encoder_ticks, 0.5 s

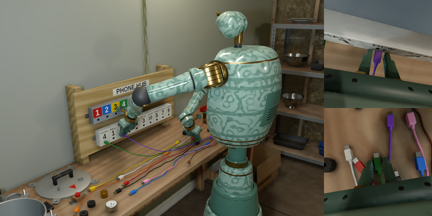R joints 69 -1 -128 73 -138 102 -31, 339 -120 19, -3 -58 -82, -100 4 1, 23. L joints 73 48 -102 86 60 -50 75, 569 303 133, 52 0 -85, 1 -100 0, 26. Torso joints 449. Base. Camera -653 1362 818, 62 -72 -32, -76 -65 -2
2828,2031,586,2873,483,3204,1697,23,2880,2591,891,3024,2729,1474,2903,26,449,0,0,2048

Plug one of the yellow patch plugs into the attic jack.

2951,2126,599,3084,486,3215,1713,23,2902,2665,893,3220,2722,1405,2910,26,449,0,0,2048
